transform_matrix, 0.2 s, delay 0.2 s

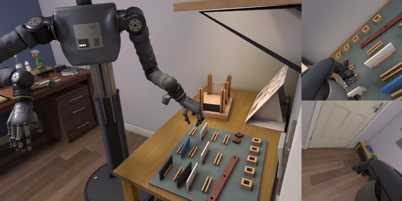R 483 -208 253, 0 0 -100, 100 0 0, 96, tips 15 -12 123, 21 106 124, 4 106 125, -13 107 122, -28 104 102. L 329 440 127, -13 9 -99, -56 -83 0, 25, tips 15 -27 124, 23 -67 125, 7 -67 125, -10 -40 66, -22 -39 59. Base. Camera 1176 178 664, -90 7 -42, 12 99 -9
right matrix: 0.000 1.000 0.000 0.483 1.000 0.000 -0.001 -0.208 -0.001 0.000 -1.000 0.253; gripper: 0.096; thumb: 0.015 -0.012 0.123; index: 0.021 0.106 0.124; middle: 0.004 0.106 0.125; ring: -0.013 0.107 0.122; little: -0.028 0.104 0.102
left matrix: 0.820 -0.558 -0.128 0.329 -0.550 -0.830 0.090 0.440 -0.157 -0.003 -0.988 0.127; gripper: 0.025; thumb: 0.015 -0.027 0.124; index: 0.023 -0.067 0.125; middle: 0.007 -0.067 0.125; ring: -0.010 -0.040 0.066; little: -0.022 -0.039 0.059
base: 0.000 0.000 0.000

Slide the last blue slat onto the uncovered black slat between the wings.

right matrix: 0.000 1.000 -0.001 0.484 1.000 0.000 0.000 -0.208 0.000 -0.001 -1.000 0.253
left matrix: 0.816 -0.565 -0.120 0.384 -0.558 -0.825 0.088 0.389 -0.149 -0.005 -0.989 0.094; little: -0.021 -0.039 0.058
